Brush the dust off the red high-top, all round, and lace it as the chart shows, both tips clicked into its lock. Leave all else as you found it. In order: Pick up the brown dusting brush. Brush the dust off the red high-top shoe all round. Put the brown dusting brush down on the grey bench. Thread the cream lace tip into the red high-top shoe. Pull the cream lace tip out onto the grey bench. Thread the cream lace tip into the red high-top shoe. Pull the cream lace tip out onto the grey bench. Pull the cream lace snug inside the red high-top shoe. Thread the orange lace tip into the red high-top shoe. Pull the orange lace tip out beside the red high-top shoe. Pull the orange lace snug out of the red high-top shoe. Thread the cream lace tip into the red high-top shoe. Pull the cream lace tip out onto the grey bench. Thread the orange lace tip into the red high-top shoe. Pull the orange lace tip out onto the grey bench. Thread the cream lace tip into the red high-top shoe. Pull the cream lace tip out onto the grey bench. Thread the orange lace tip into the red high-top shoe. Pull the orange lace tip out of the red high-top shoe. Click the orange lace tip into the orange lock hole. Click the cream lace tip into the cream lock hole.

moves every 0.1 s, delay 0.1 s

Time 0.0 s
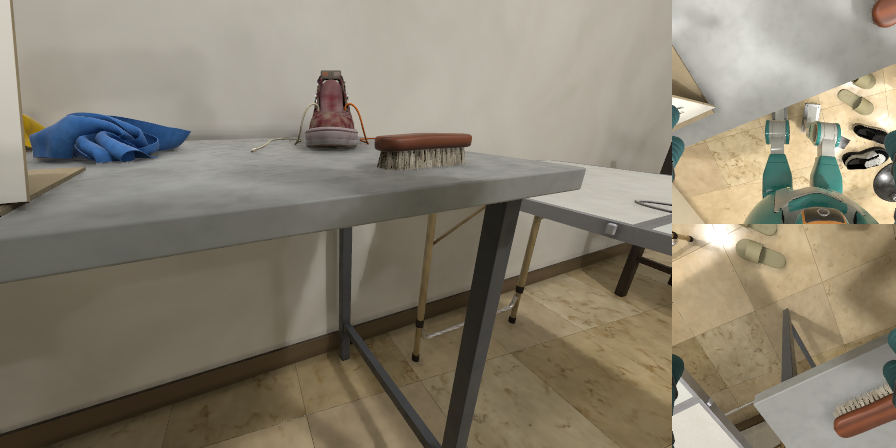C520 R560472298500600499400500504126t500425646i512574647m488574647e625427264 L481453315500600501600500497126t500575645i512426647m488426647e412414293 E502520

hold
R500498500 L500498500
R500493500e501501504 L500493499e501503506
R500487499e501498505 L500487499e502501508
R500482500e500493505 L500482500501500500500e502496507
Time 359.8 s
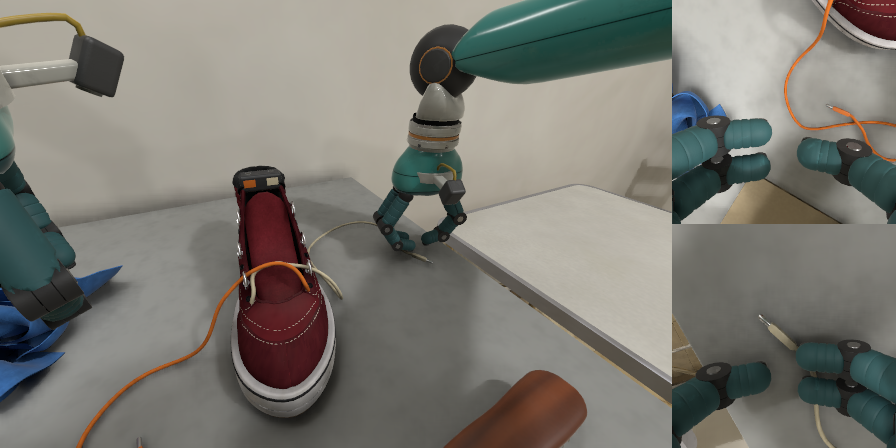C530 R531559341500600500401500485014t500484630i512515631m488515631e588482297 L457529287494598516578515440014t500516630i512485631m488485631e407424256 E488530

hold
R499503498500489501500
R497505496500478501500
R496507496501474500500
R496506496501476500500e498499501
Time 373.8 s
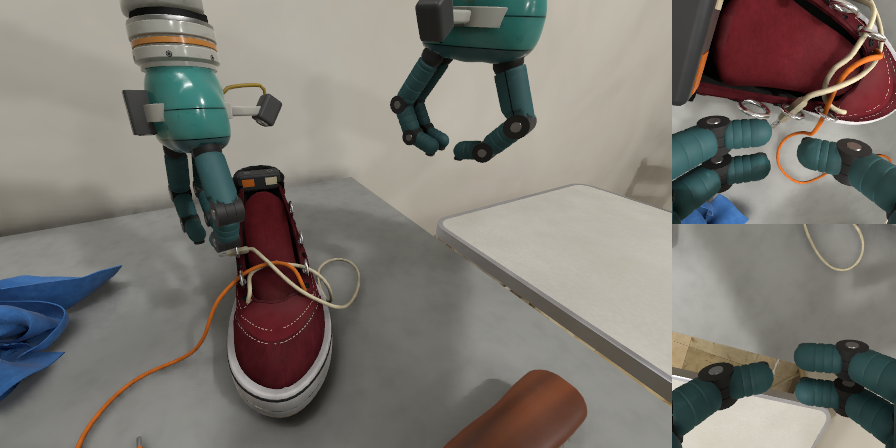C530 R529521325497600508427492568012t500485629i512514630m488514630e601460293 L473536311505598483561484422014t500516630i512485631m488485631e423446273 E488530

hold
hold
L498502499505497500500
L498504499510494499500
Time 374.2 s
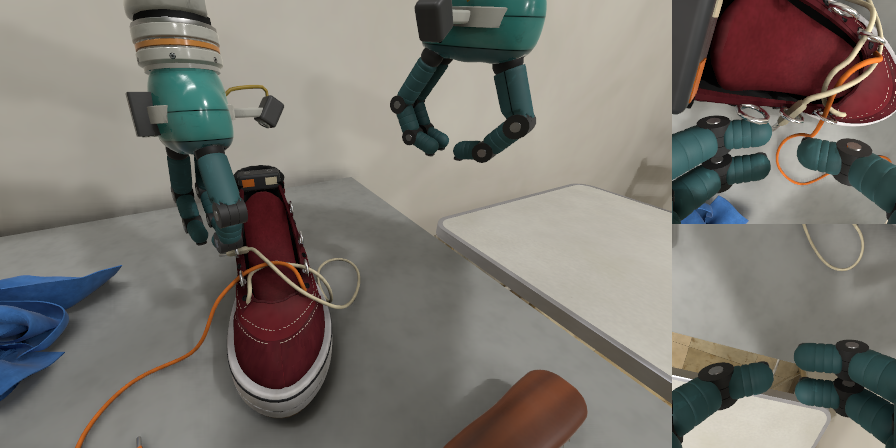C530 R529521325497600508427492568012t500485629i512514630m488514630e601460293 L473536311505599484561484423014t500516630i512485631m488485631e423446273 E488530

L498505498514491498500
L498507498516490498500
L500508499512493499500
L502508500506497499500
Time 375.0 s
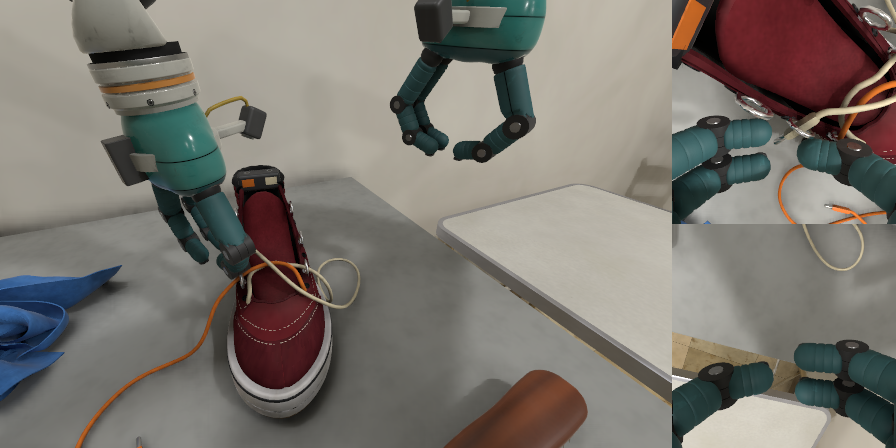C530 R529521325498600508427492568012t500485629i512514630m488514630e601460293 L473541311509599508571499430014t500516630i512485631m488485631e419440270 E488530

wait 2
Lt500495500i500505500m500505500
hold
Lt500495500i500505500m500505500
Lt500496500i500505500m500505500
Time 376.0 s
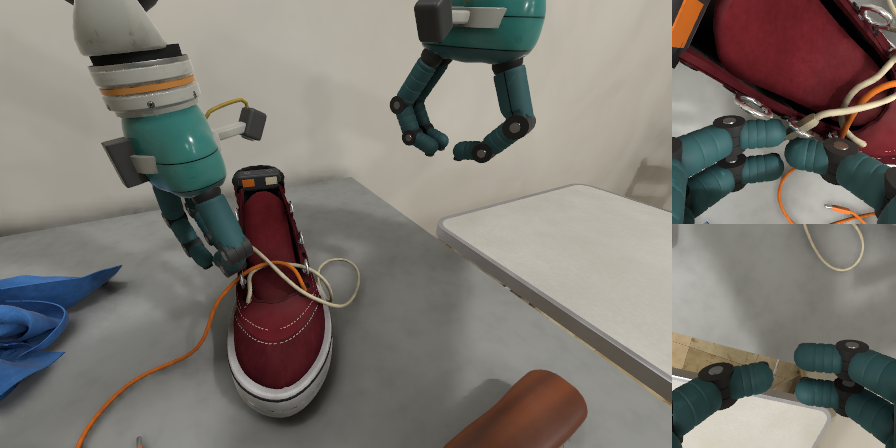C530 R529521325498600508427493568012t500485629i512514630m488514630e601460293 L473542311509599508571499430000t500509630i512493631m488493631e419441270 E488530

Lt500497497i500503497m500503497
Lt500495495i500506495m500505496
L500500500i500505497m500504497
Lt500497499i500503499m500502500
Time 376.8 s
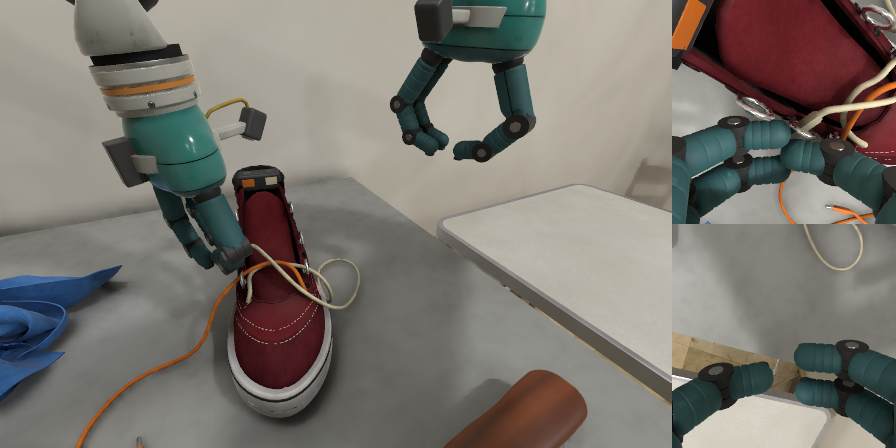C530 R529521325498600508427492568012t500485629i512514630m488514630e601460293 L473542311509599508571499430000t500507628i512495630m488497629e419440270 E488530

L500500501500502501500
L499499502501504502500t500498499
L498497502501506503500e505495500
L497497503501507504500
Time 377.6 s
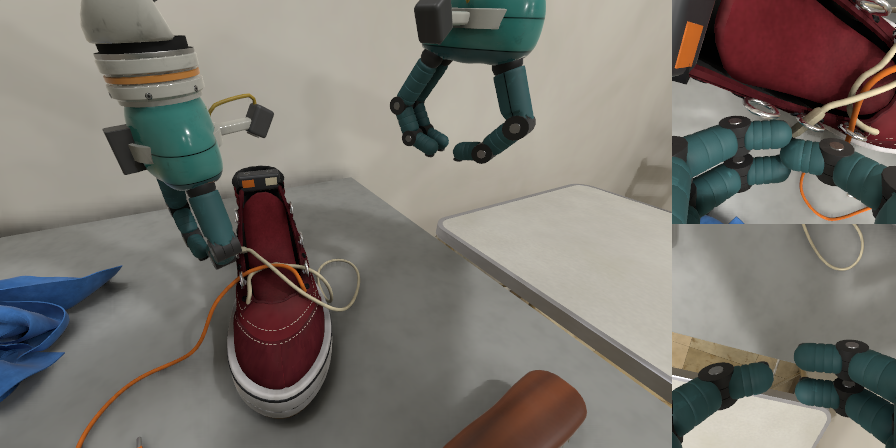C530 R529521325498600508427493568012t500485629i512514630m488514630e601460293 L472540312503600509561505421000t500507628i512496630m488497630e421439270 E488530

hold
hold
L498500500
L496500500
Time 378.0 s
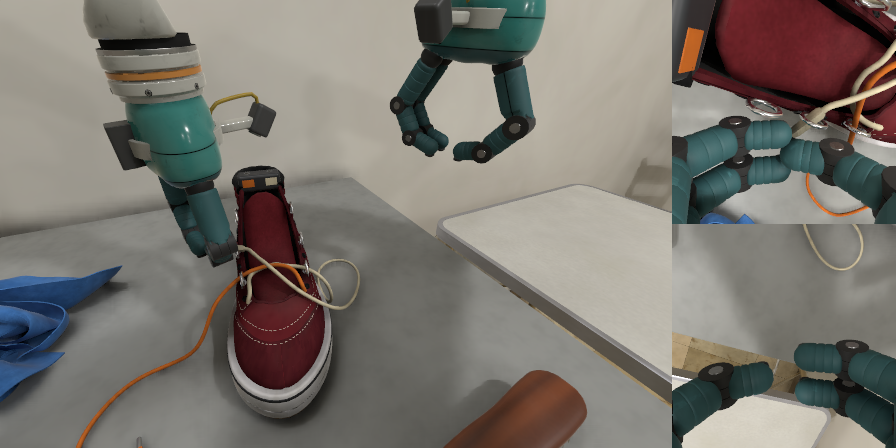C530 R529521325498600508427492568012t500485629i512514630m488514630e601460293 L471540312502600509559506419000t500507628i512496630m488497630e422439270 E488530

L493501501
L490500502
L486498505
L483496507
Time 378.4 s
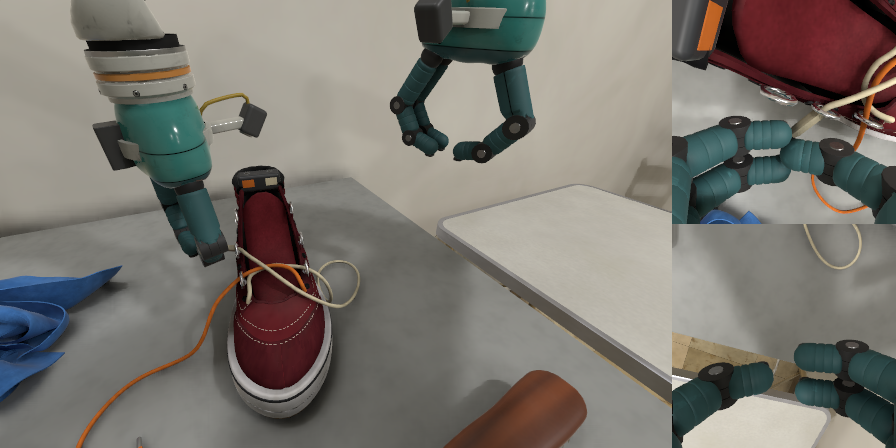C530 R529521325497600508427492568012t500485629i512514630m488514630e601460293 L469540313502600509559506419000t500507628i512496630m488497630e420439270 E488530

L481494508498500499500
L481493507495500499500
L483494504493499499500
L489495501493499499500
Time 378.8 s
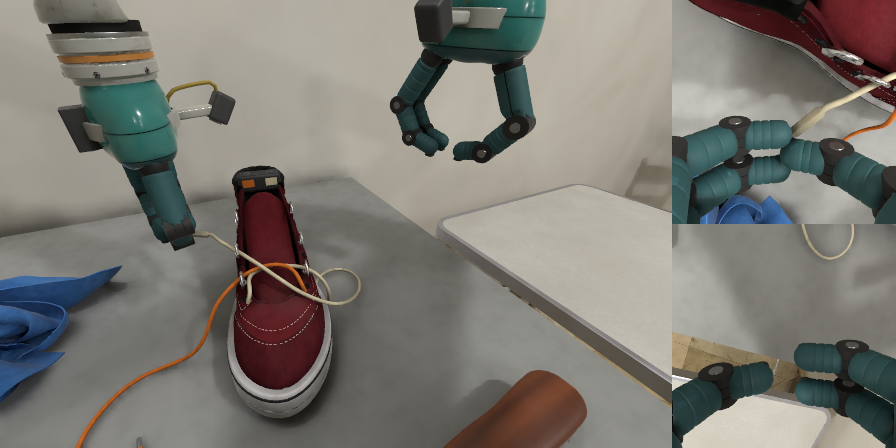C530 R529521325497600508427492568012t500485629i512514630m488514630e601460293 L461537316502600506559503419000t500507628i512496630m488497630e414440268 E488530

L494497499
hold
hold
hold
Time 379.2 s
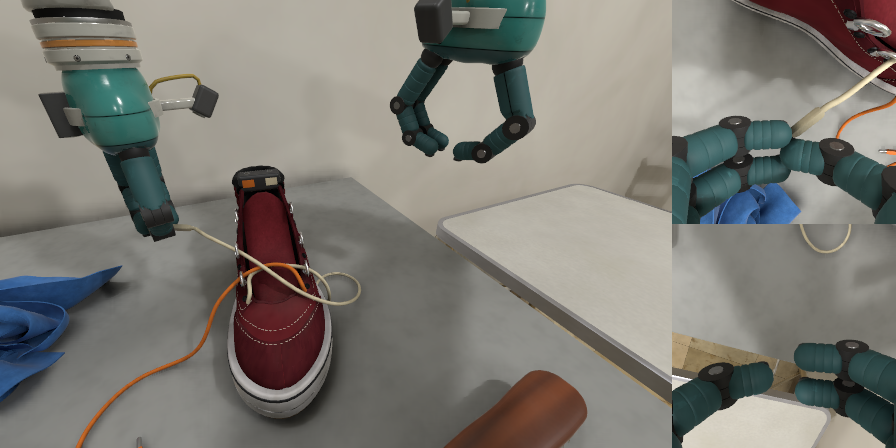C530 R529521325498600508427492568012t500485629i512514630m488514630e601460293 L458536316503600499560497420000t500507628i512496630m488497630e412441267 E488530

L495495498501499502500e500491497
L489489495502498504500e497484493
L482481491504496505500e492477487
L476477487506495507500
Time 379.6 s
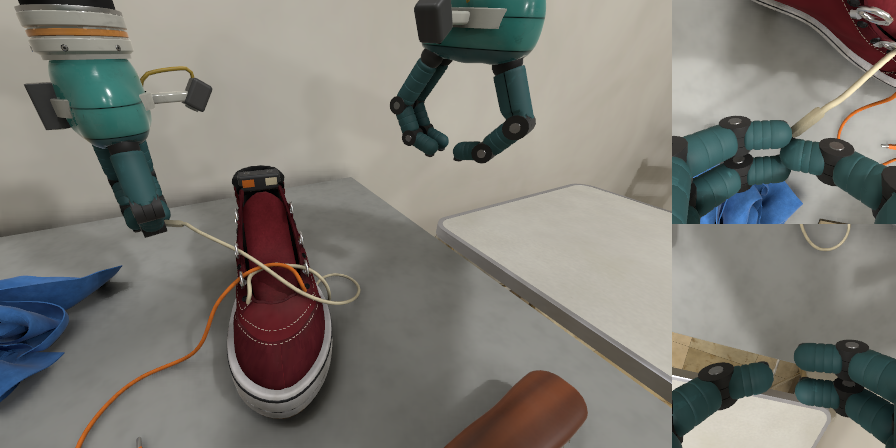C530 R529521325497600508427492568012t500485629i512514630m488514630e601460293 L455534315501600501561501421000t500507628i512496630m488497630e412438266 E488530

L473474486507495508500
L473475486507494508500i500502499
L474475487507494508500
L474474487507494508500
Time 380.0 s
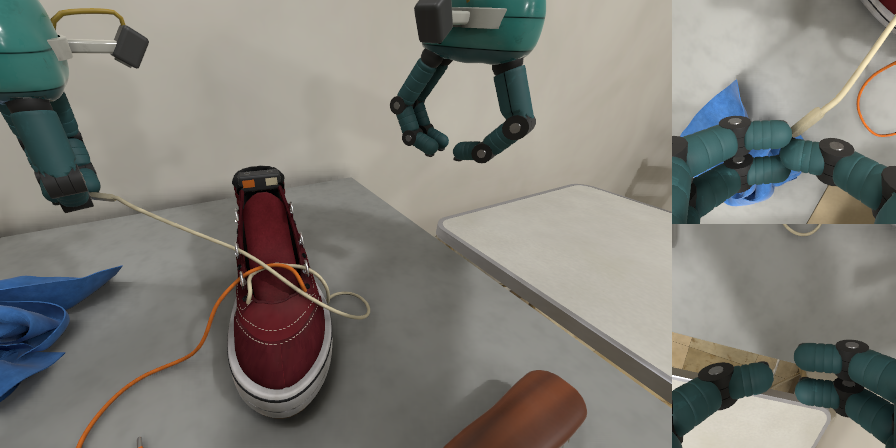C530 R529521325497600508427492568012t500485629i512514630m488514630e601460293 L444523309490599511566515426000t500507628i512496630m488497630e407426257 E488530

L473473486507495508500e490476474
L473474486508495507500
L473474486508494507500e483489473
L474475486508494507500e479496473
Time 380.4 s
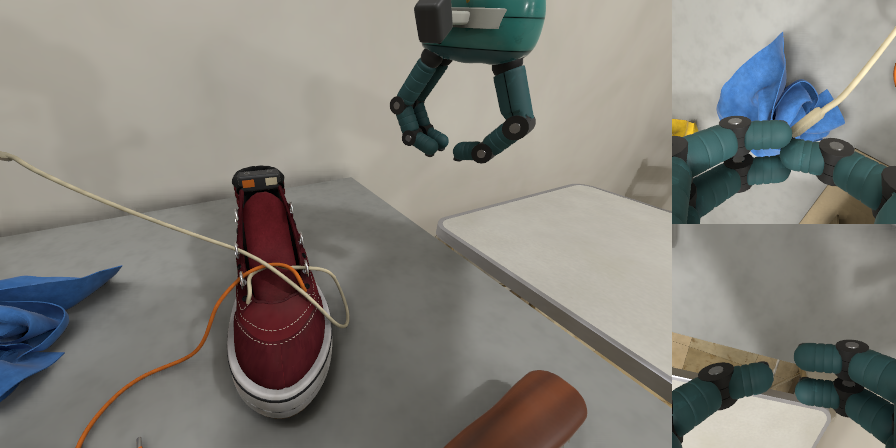C530 R529521325497600508427492568012t500485629i512514630m488514630e601460293 L434513304479596520569529433000t500507628i512496630m488497630e401416246 E488530

L473475487508495507500e483495473
L474476488508495507500e482496472
L480480490506496506500e483503479
L487486493504497504500
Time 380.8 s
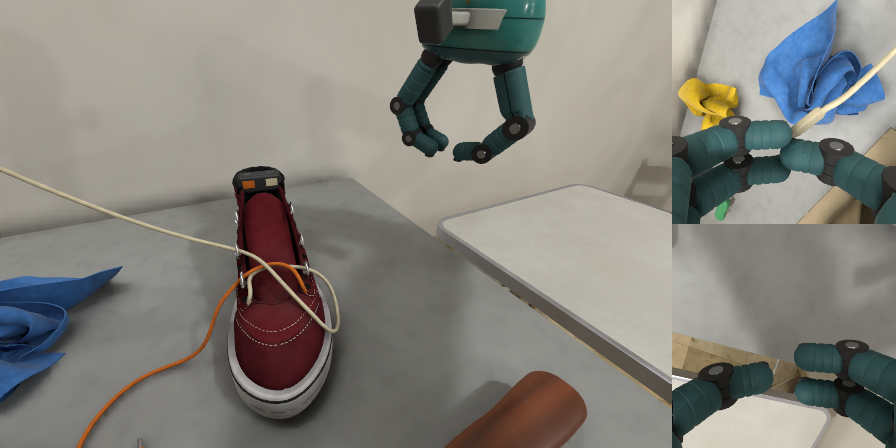C530 R529521325497600508427492568012t500485629i512514630m488514630e601460293 L421501298467589530570545445000t500507628i512496630m488497630e393415234 E488530

L493493497
hold
hold
L500501500
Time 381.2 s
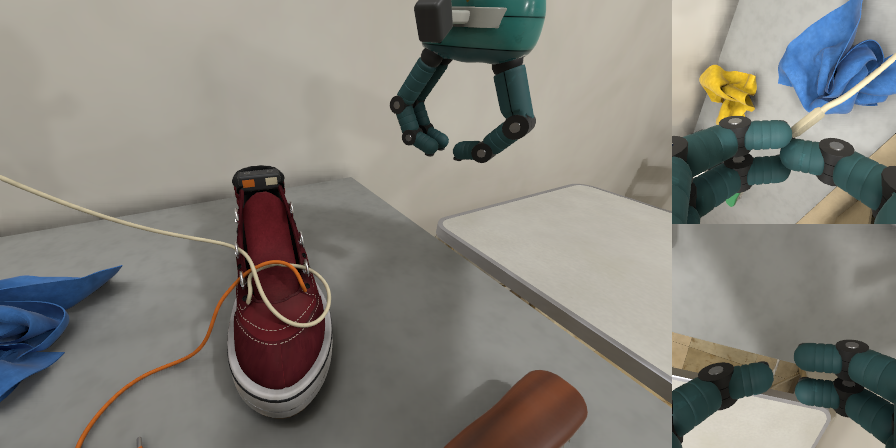C530 R529521325497600508427492568012t500485629i512514630m488514630e601460293 L417497296463587533570549449000t500507628i512496630m488497630e390416230 E488530

hold
hold
L496498499
L492495498
L486491496501500500500
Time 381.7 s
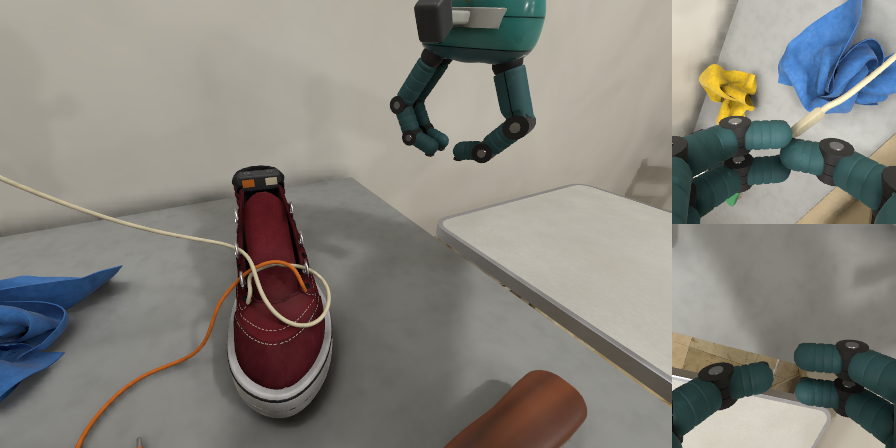C530 R529521325498600508427492568012t500485629i512514630m488514630e601460293 L417497296463587532570549448000t500507628i512496630m488497630e389416229 E488530

L481488494
L479487494
L480487495
L482489496
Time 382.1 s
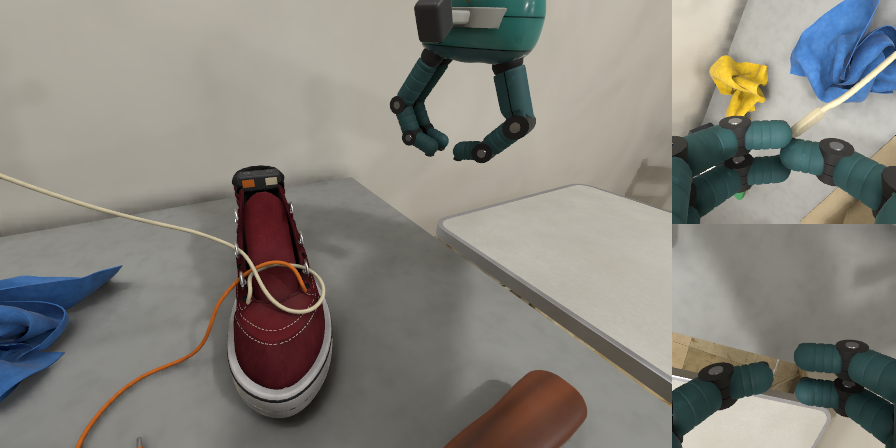C530 R529521325497600508427492568012t500485629i512514630m488514630e601460293 L409492294463587533570550449000t500507628i512496630m488497630e384417221 E488530

L485490496
L488491496
L489492497
L489493498
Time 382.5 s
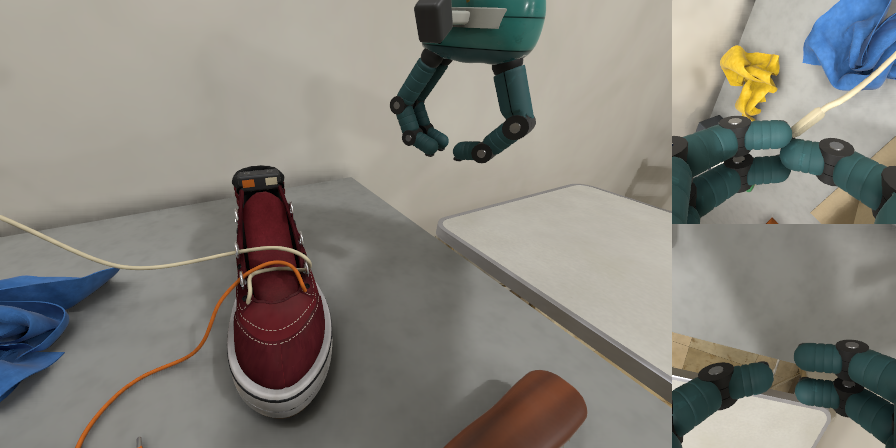C530 R529521325497600508427492568012t500485629i512514630m488514630e601460293 L403488292463587533570549449000t500507628i512496630m488497630e381420214 E488530

L490494498
L492495498
L495496499
hold
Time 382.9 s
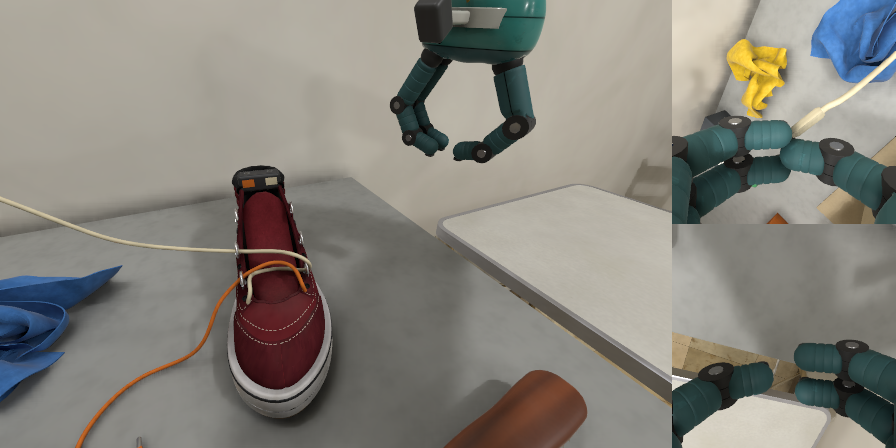C530 R529521325497600508427492568012t500485629i512514630m488514630e601460293 L398485291463587533570549449000t500507628i512496630m488497630e379421211 E488530

L499499500
hold
hold
hold
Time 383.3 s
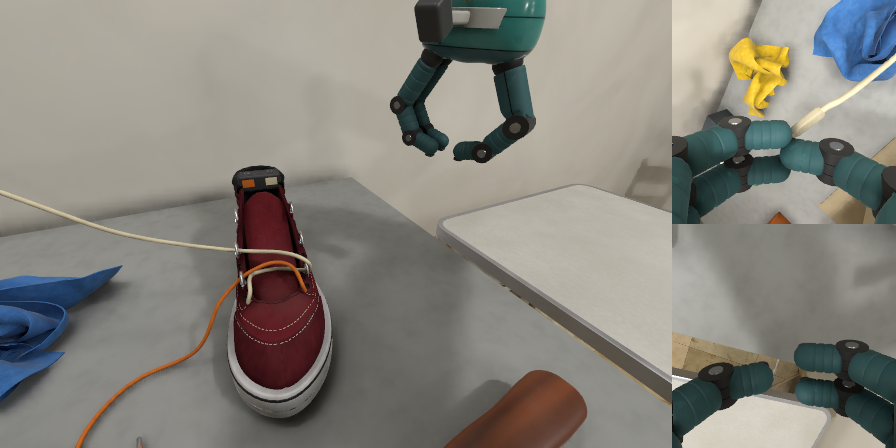C530 R529521325498600508427492568012t500485629i512514630m488514630e601460293 L397484291463587533570550449000t500507628i512496630m488497630e379422210 E488530

hold
hold
hold
hold
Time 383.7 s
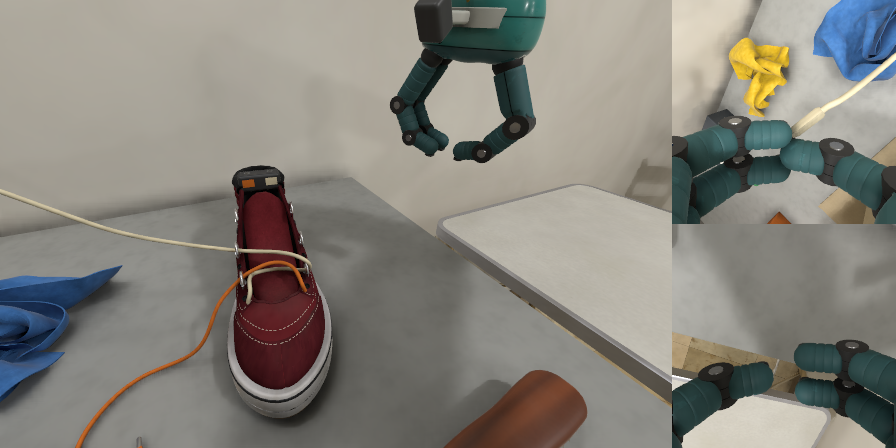C530 R529521325498600508427492568012t500485629i512514630m488514630e601460293 L397484291463587533570550449000t500507628i512496630m488497630e379422210 E488530

hold
R495499500500489499500t500498500i500502500m500502500
R490498500501477499500t500490500i500510500m500510500
R483496501502463499500t500489500i500511500m500511500
R479495501502453498500
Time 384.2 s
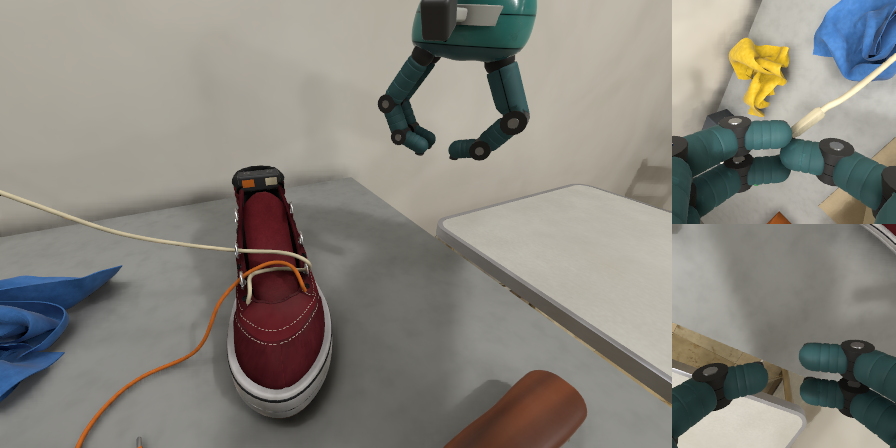C530 R526520325496600509413493549022t500480629i512519630m488519630e599460294 L397484291463587533570550449000t500507628i512496630m488497630e379421210 E488530

R477495501503448498500
R476496501503446498500e484498506
R476495501504446498500 Le498504501
R475494501505445498500
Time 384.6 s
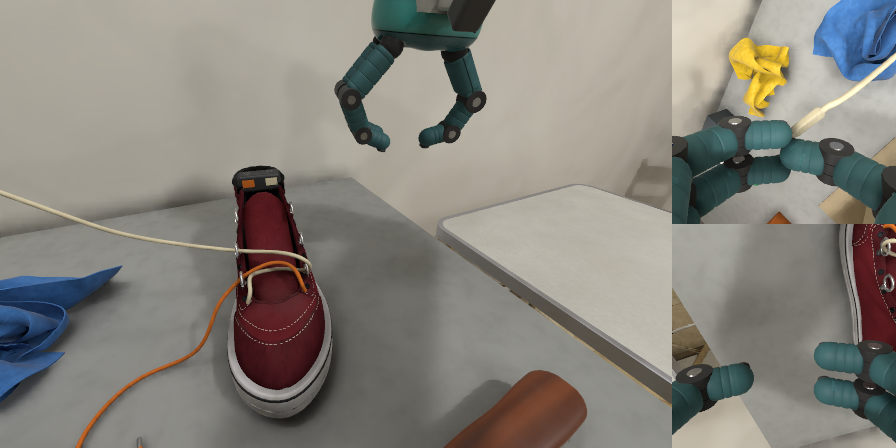C530 R516518325492599508404494474034t500474629i512525630m488525630e593461297 L397484291463587533570550449000t500507628i512496630m488497630e379422210 E488530

R476496501506446498500
R476494501507445498500
R476495501507445498500
R476495501507446498500e483498504
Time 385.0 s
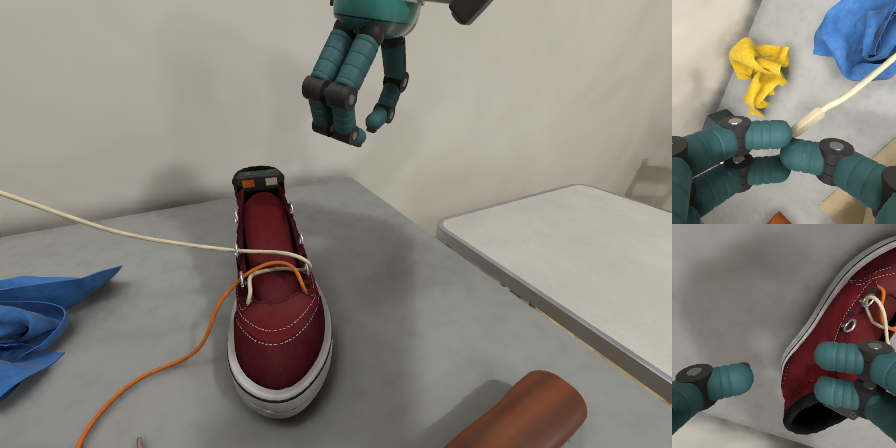C530 R506516326487599509452502412034t500474629i512525630m488525630e586461299 L397484291463587533570550449000t500507628i512496630m488497630e378423210 E488530

R475497501508449498500e482498504
R471499501508454498500e478500505
R463507500505469499500e468505506
R457514501503483499500 L500500500
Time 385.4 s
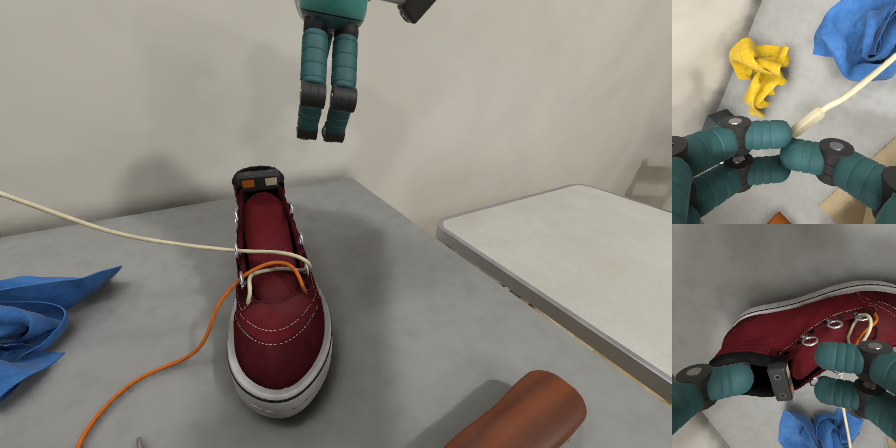C530 R494515326483598509520512403034t500474629i512525630m488525630e577460301 L397484291463587533570550449000t500507628i512496630m488497630e378422211 E488530

R462514501
R472511500
R486506500
R496503500
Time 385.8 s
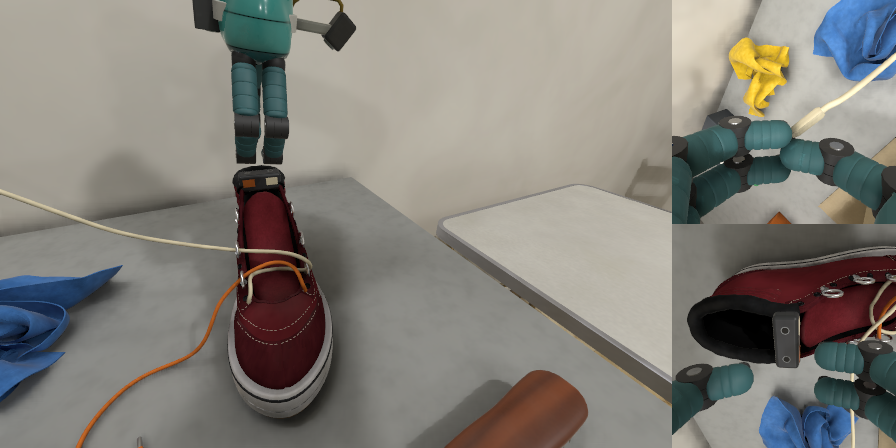C530 R479521326484598509529513405034t500474629i512525630m488525630e563464303 L397484291463587533570550449000t500507628i512496630m488497630e378423210 E488530

hold
hold
R500502500
R500505501
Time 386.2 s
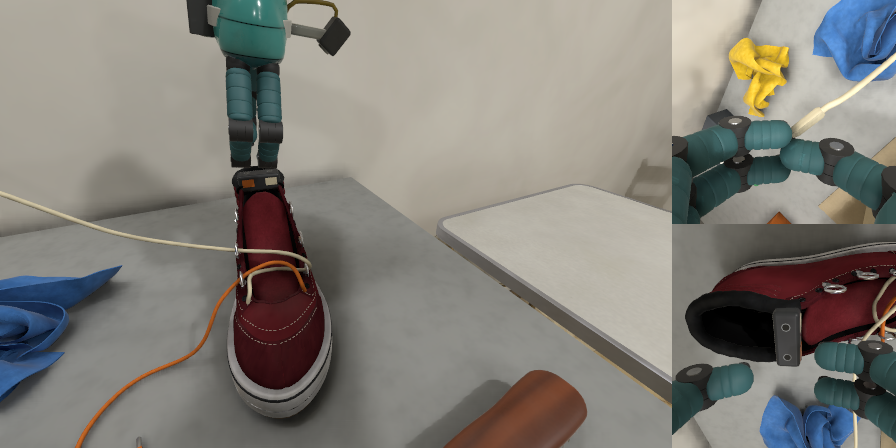C530 R479521326483598509529514405034t500474629i512525630m488525630e561464303 L397484291463587533570550449000t500507628i512496630m488497630e378423210 E488530

R501509501
R501512501
R501514501500499501500
R501514501
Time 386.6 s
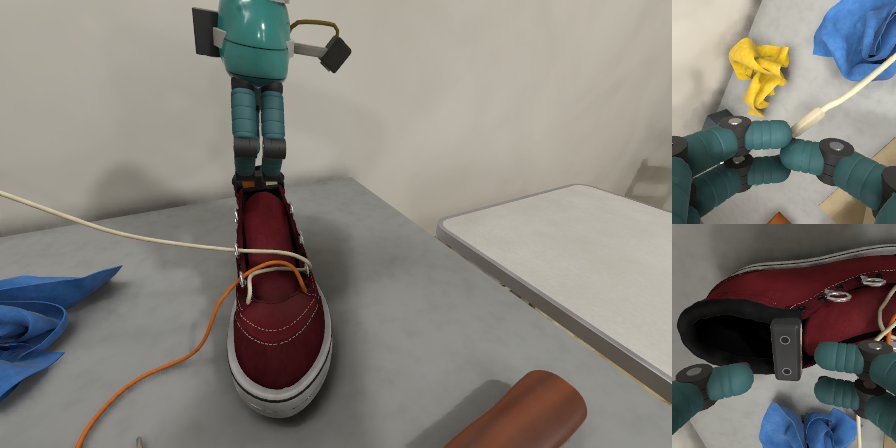C530 R479525327483598509529514405034t500474629i512525630m488525630e562466303 L397484291463587533570550449000t500507628i512496630m488497630e378423210 E488530

R501511501
R500507501
hold
hold
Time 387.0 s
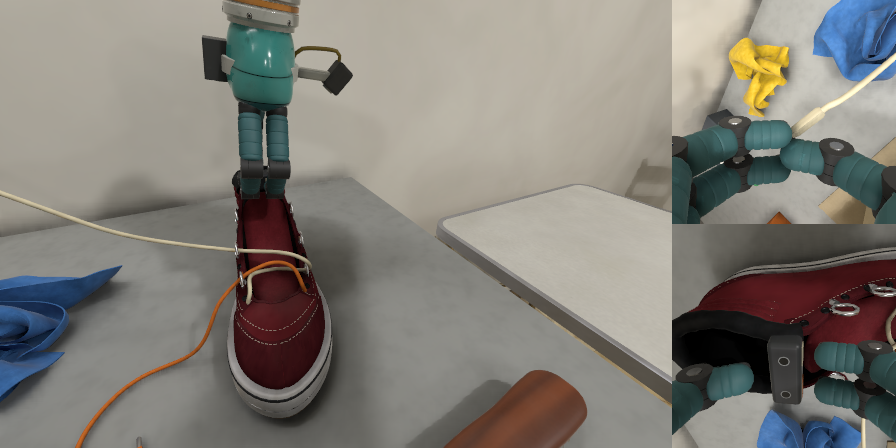C530 R480529327482598509529514405034t500474629i512525630m488525630e562469303 L397484291463587533570550449000t500507628i512496630m488497630e378423210 E488530

hold
Rt500506500i500495500m500495500
hold
Ri500495500m500495500
Rt500503500i500495500m500495500
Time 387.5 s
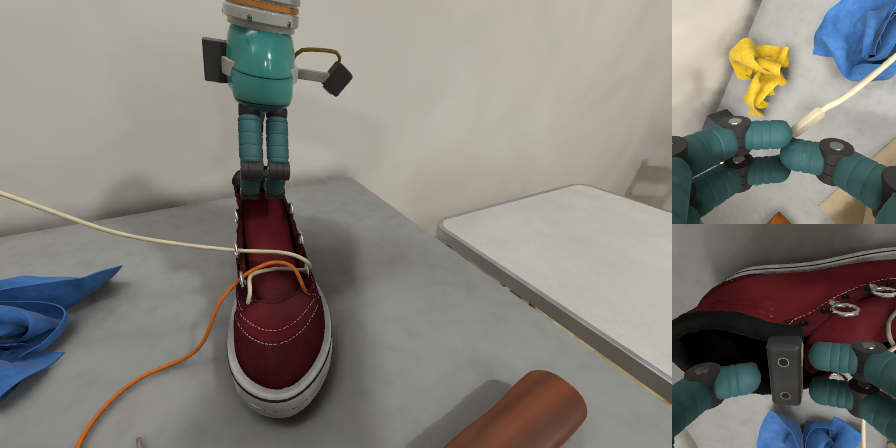C530 R479529327482598509529514405026t500479629i512521630m488521630e562469303 L397484291463587533570550449000t500507628i512496630m488497630e378423210 E488530

Ri500495500m500495500
Rt500502500i500495500m500495500
Rt500503500i500495500m500495500
R500500500t500504500i500501500m500501500
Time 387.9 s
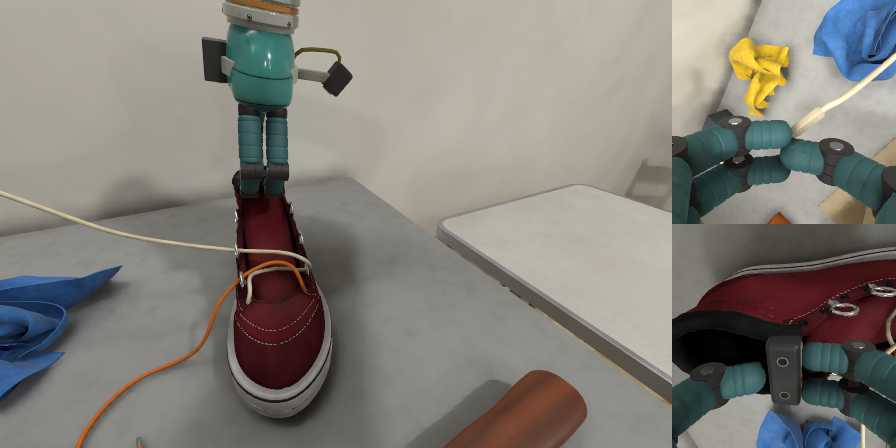C530 R479529327482598509529514405018t500481630i512517631m488516631e562469303 L397484291463587533570550449000t500507628i512496630m488497630e378423210 E488530

Rt500504500m500501500
Rt500502498i500496498m500496498
Rt500509494i500488495m500489495
Rt500515489i500483491m500483491
Rt500517488i500483491m500483491
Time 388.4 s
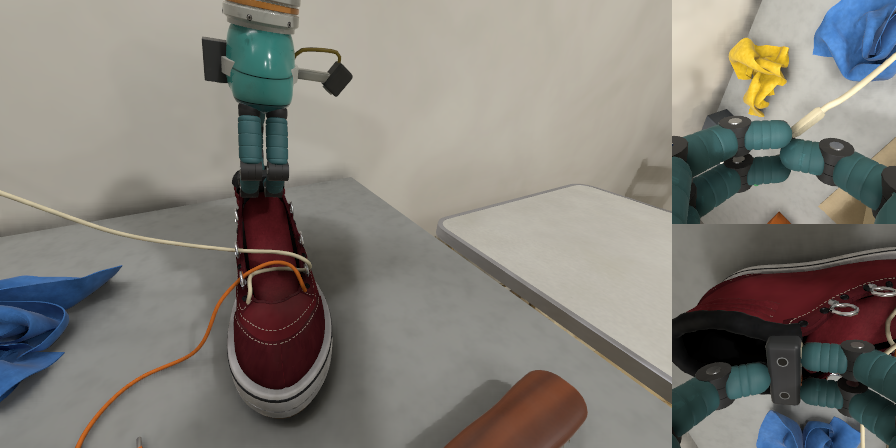C530 R480530327482598509529514405014t500484629i512515630m488515630e562469303 L397484291463587533570550449000t500507628i512496630m488497630e378423210 E488530

Rt500518488i500483491m500483491
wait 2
Ri500483490m500483490
R501500501
R503500502 L501499501
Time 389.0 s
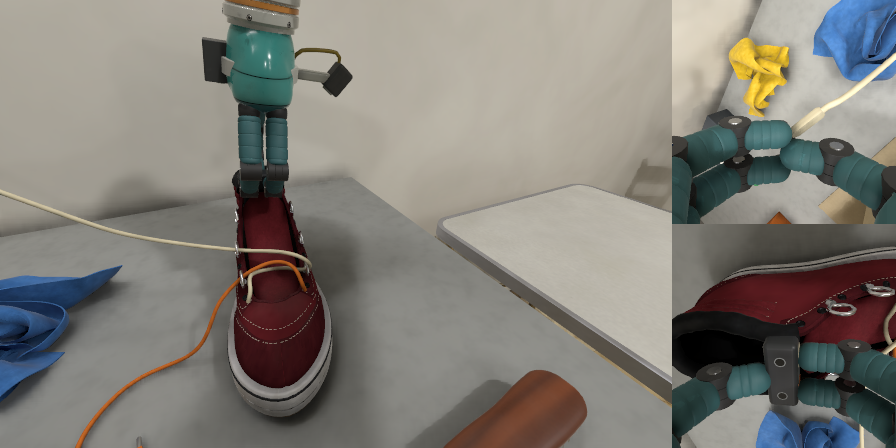C530 R480530327483598508529513405013t500484629i512515630m488514630e562469303 L397484291463587533570550449000t500507628i512496630m488497630e378423210 E488530

R506500503 L502498502
R509500504501500500500 L503498502
R511501505 L503497502
R512502506 L503497502
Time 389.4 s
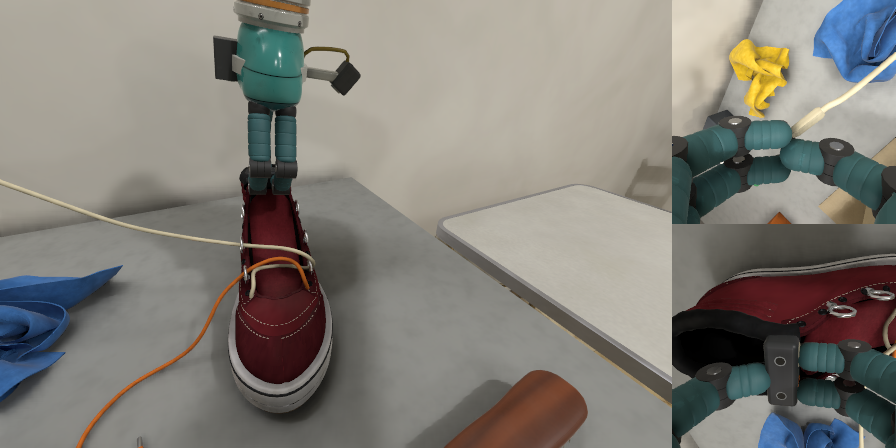C530 R482529328482598509528514405014t500484629i512515631m488514630e564469303 L398484292463587533570550449000t500507628i512496630m488497630e379422211 E488530

R513502506 L503497502
R513503507502500499500 L503497503
R512504506 L503497503
R510505505 L503497503
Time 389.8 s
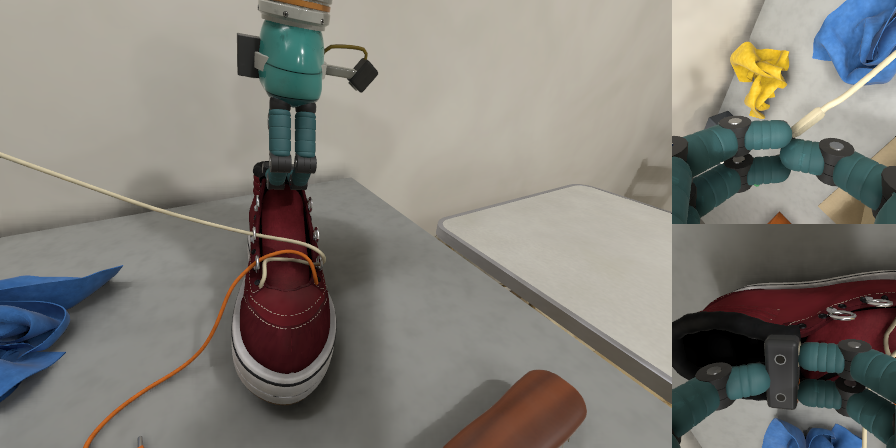C530 R486529330482598509528514405014t500484629i512515631m488514629e568469303 L399482293463587533570550449000t500507628i512496630m488497630e379421212 E488530

R507505505 L503497503
Ri500482489m500484493 L503497503
R503505503 L502497503
L502497503
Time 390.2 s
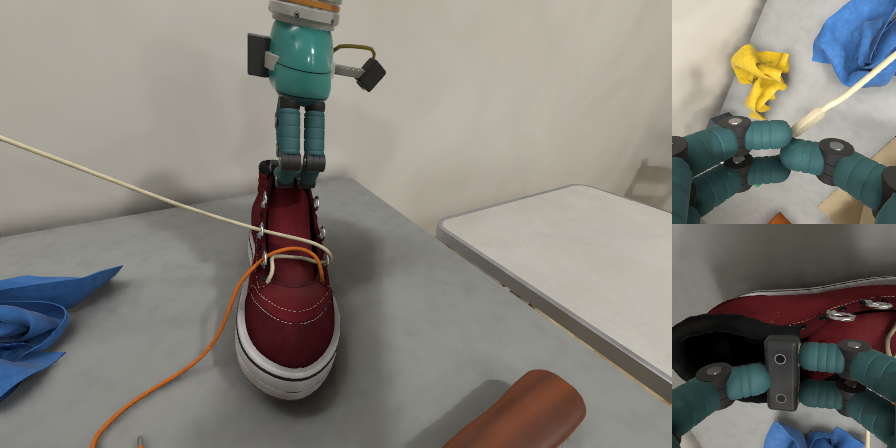C530 R488529331482598509528514405014t500484629i512515631m488515629e569469303 L401481294463587533570550449000t500507628i512496630m488497630e380420214 E488530

hold
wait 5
L500500502
hold
hold
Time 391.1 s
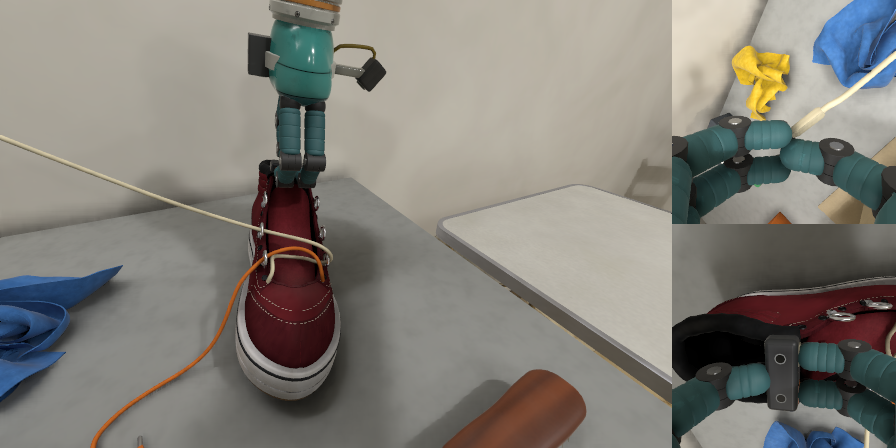C530 R488528331482598509528514405014t500484629i512515631m488515629e570469303 L401481294463587533570550449000t500507628i512496630m488497630e381420214 E488530

hold
R503504503
R504502503i500481488m500484494
R504501503502500498500
R504500503
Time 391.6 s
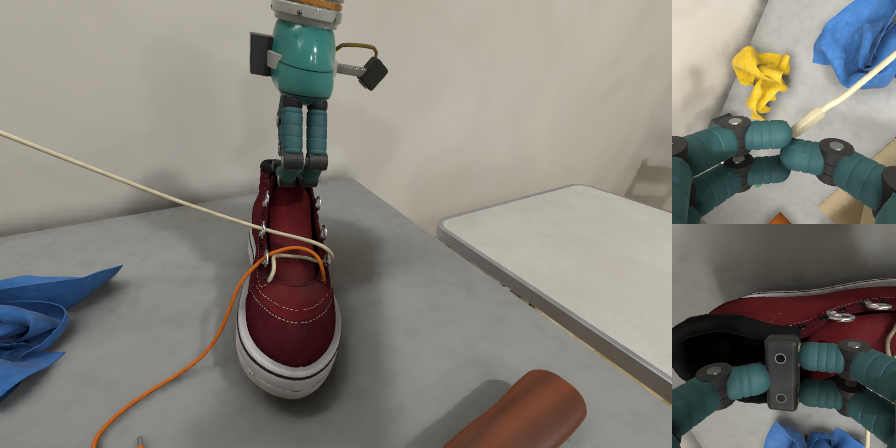C530 R488528331482598509528514405014t500484629i512515631m488515629e570469302 L401481294463587533570550449000t500507628i512496630m488497630e381420214 E488530

hold
R502500502
R501500501501499499500
hold
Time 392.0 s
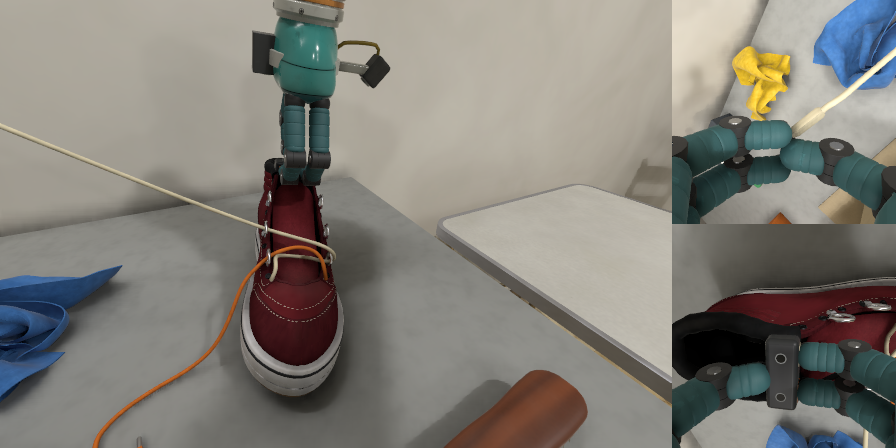C530 R489528331483598510528514405014t500484629i512515631m488514630e570468302 L401480294463587533570550449000t500507628i512496630m488497630e381420214 E488530

hold
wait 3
R500501501
R499501501
R498502501
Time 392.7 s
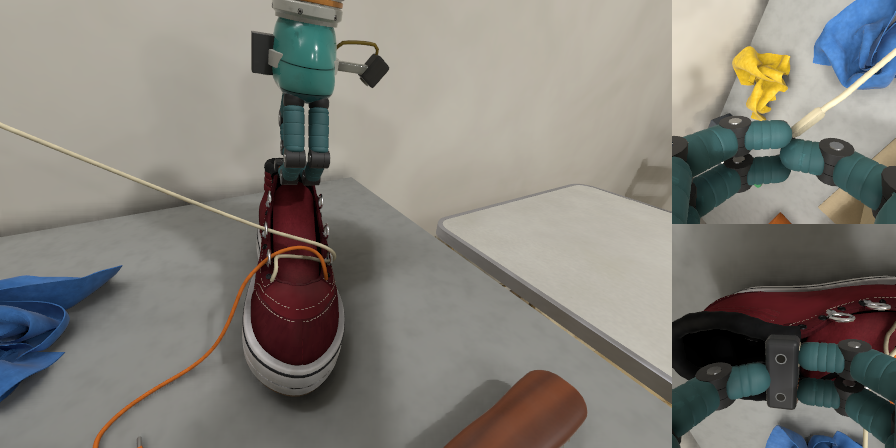C530 R489528332483598509528514405014t500484629i512515631m488514631e570468302 L401481294463587533570550449000t500507628i512496630m488497630e381420214 E488530

R497503501
R497503501 Lt500499500i500503498
R498503502
hold
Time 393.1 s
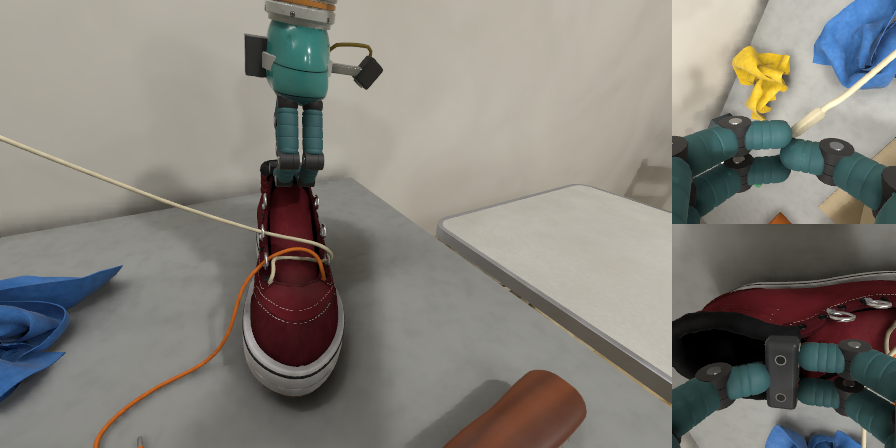C530 R487529332484598509528514405014t500484629i512515631m488514631e568469303 L401481294463587533570550449000t500507629i512496630m488497630e381420214 E488530

hold
R501503502501499501500
hold
hold
